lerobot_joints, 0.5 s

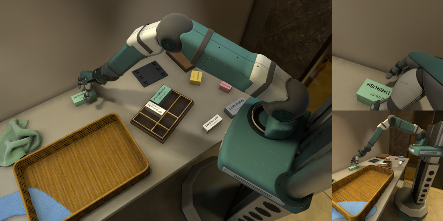R joints -9 65 77 -9 46, 782 151 879, 23 47 -85, 90 -44 0, 36, tips 15 11 125, 15 82 126, 6 43 74. Torso joints 706. Base. Camera 125 486 1704, 30 -46 -84, -84 -55 0
{"j1.pos": -9.1, "j2.pos": 64.6, "j3.pos": 76.7, "j4.pos": -8.8, "j5.pos": 45.9, "grip.pos": 38, "thumb_x.pos": 15.1, "thumb_y.pos": 11.4, "thumb_z.pos": 124.8, "index_x.pos": 15.1, "index_y.pos": 81.9, "index_z.pos": 125.6, "middle_x.pos": 6.3, "middle_y.pos": 43.4, "middle_z.pos": 74.0, "t1.pos": 706.1, "forward.pos": 0.0, "left.pos": 0.0, "turn_left.pos": 0.0}

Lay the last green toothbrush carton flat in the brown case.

{"j1.pos": -9.1, "j2.pos": 66.3, "j3.pos": 75.9, "j4.pos": -9.8, "j5.pos": 45.8, "grip.pos": 38, "thumb_x.pos": 15.2, "thumb_y.pos": 11.0, "thumb_z.pos": 124.8, "index_x.pos": 15.1, "index_y.pos": 82.1, "index_z.pos": 125.6, "middle_x.pos": 6.3, "middle_y.pos": 43.5, "middle_z.pos": 73.8, "t1.pos": 706.1, "forward.pos": 0.1, "left.pos": 0.0, "turn_left.pos": 0.0}
